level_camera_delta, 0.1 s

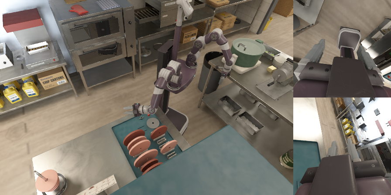R -168 1112 856, -95 28 17, -15 -83 53, 30. L 741 1169 1274, 0 100 0, -57 0 -82, 94. Base. Camera 1398, 0 75 67, 100 0 0

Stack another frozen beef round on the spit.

R529495458487496496500 L500500500500500500500 B500500500
